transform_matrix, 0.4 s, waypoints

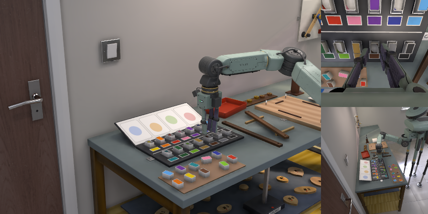R 636 270 54, 0 0 -100, 9 -100 0, 30. Base. Camera -502 1251 685, 78 -52 -34, -56 -83 -1
matrix: 0.996 0.086 0.002 0.636 0.086 -0.996 -0.004 0.270 0.002 0.004 -1.000 0.054; gripper: 0.030
base: 0.000 0.000 0.000

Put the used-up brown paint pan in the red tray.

matrix: 0.996 0.087 0.002 0.636 0.087 -0.996 -0.003 0.270 0.002 0.003 -1.000 0.029
